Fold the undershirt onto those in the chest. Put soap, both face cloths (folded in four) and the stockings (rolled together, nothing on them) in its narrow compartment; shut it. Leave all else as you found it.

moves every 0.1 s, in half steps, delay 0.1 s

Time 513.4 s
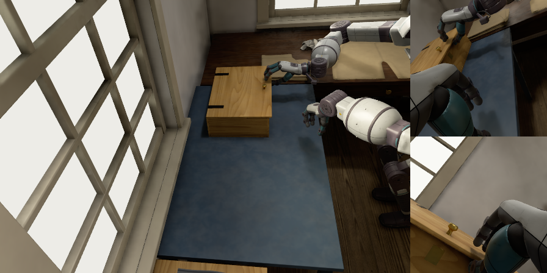C542 R558755630424564511437423509027t521534653i529582654m506582655e676747722 L598766539500600500535500406051t521477653i530406654m505407654e665695419

R500508500
R500508500
R500508500
Rt500499500
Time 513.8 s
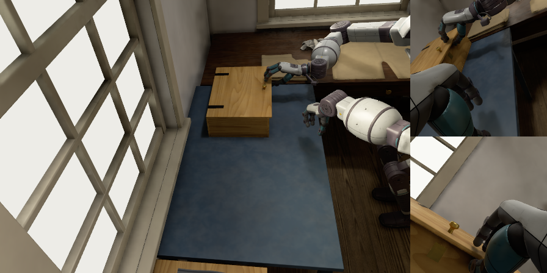C542 R558757630424564511437423509025t521536653i529582654m506582655e677748722 L598766539500600500535500406051t521477653i530406654m505407654e665695419

Rt500498500
hold
hold
R512500499t500495501i500503500m500504500 L499494496500498500500t500504500i500497500m500496500
R526498496t500492501i500507500m500508500e508494508 L498486490500494500500t500507500i500493500m500493500
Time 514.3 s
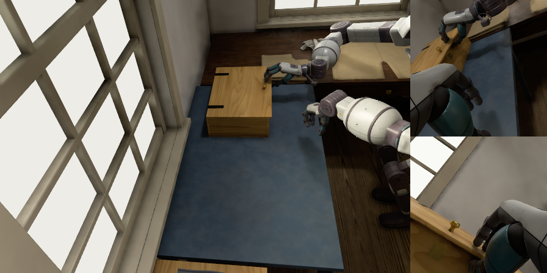C542 R558757630424564511437423509026t521535653i529582654m506582655e677748722 L598766539500600500535500406051t521477653i530406654m505407654e665695419

R544494494500500498500t500489500i500510500m500510500e513492512 L498476484500488500500t500510500i500490500m500490500
R554486492499500496500t500489500i500511500m500511500e513488513 L500468480500484500500t500511500i500489500m500489500
R558474495499500488500t500488500i500511500m500511500 L499462478500482500500t500512500i500489500m500489500
R559458499498500482500t500488500i500511500m500511500 L497458476500480500500t500512500i500489500m500489500
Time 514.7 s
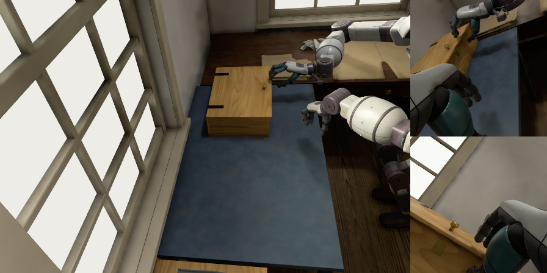C542 R567756629425565510435424509050t521523653i530593654m506593655e679747724 L597761536500600500543500410073t521488653i530395654m505395654e668695417

R556448502497500476500t500488500i500512500m500511500 L495458477500480500500t500512500i500489500m500489500e527508484
R556448502496500474500t500489500i500512500m500511500 L495456477500478500500t500512500i500489500m500488500
R550448503498500472500t500489500i500512500m500512500 L493458477500478500500t500512500i500490500m500488500
R546450502497500470500t500488500i500511500m500512500e490444510 L489458480500480500500t500511499i500489500m500489500
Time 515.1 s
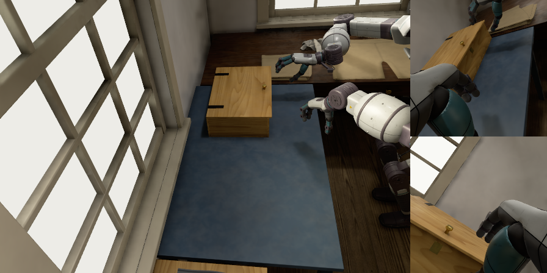C542 R579747629436577508424436511078t521509653i530608655m506607655e681739727 L596753531500600500556500417102t521503653i530381655m505381655e673696414

R536456504496500474500t500488500i500511500m500512500 L488462482500482500500t500508498i500491499m500491500
R526464505497500478500t500488500i500511500m500511500 L489468486500486500500
R517476504498500484500t500489499m500511499 L492476490500488500500
R511480502499500488500t501491499i500509499m500510500 L492482493498492500500e500506498
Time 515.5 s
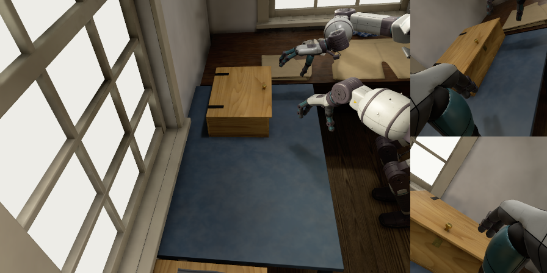C542 R587739630450586506414449512108t521493654i530623655m506622655e680730729 L594745528500600501565501424119t521514652i530370653m505370655e676696413

Rm500507500
R500496500 L498498498
Rt500499500
hold
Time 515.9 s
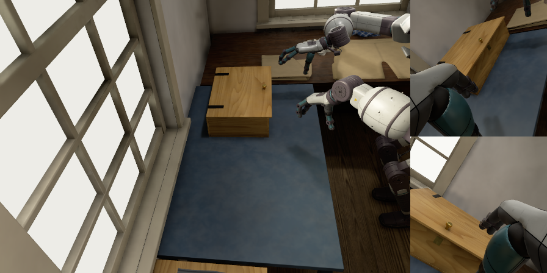C542 R588738630453588506413453512119t522487652i530630654m506630655e679728729 L593744527500600500567500426119t521514651i530370654m505370655e676696413

hold
hold
hold
hold
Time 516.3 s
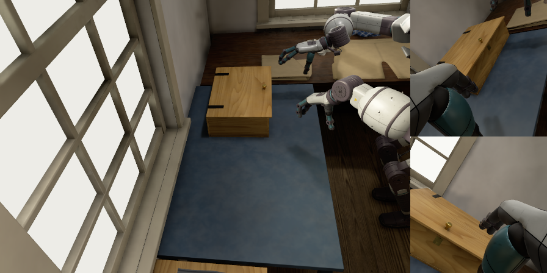C542 R588738630453588506413453512119t522486652i530630654m506630655e679728729 L593744527500600500567500426119t521513651i530370654m505370655e676696413

hold
hold
hold
hold
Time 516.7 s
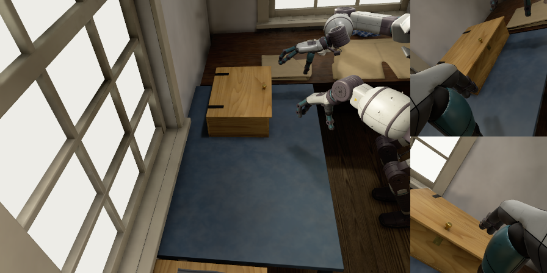C542 R588738630453588506413453512119t522486652i530630654m506630655e679728729 L593744527500600500567500426119t521513651i530370654m505370655e676696413

hold
hold
hold
hold
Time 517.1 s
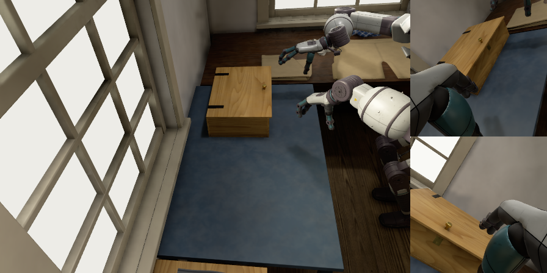C542 R588738630453588506413453512119t522486652i530630654m506630655e679728729 L593744527500600500567500426119t521513651i530370654m505370655e676696413

done
